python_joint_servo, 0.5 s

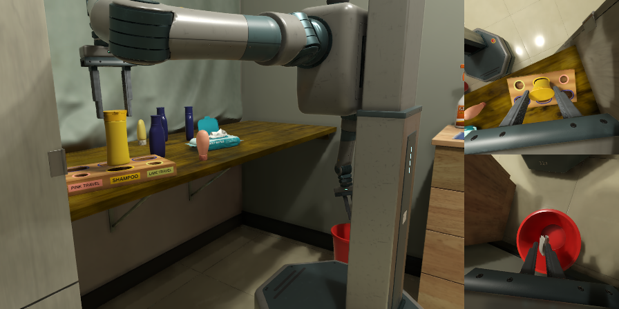R joints 26 55 -113 46 -46 31 -130, 164 -649 307, -29 9 -95, 95 14 -28, 19. L joints 62 84 -46 114 -85 108 14, 431 535 940, -4 1 -100, 28 96 0, 63. Torso joints 602. Base. Camera -358 1064 1025, 59 -78 -22, -80 -61 -1
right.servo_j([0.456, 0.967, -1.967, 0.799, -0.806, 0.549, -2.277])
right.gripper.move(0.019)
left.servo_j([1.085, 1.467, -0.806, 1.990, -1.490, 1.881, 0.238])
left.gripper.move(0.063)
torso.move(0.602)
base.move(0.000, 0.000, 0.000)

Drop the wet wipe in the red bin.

right.servo_j([0.455, 0.965, -1.965, 0.794, -0.804, 0.553, -2.278])
right.gripper.move(0.060)
left.servo_j([1.047, 1.461, -0.829, 2.001, -1.520, 1.843, 0.247])
left.gripper.move(0.052)
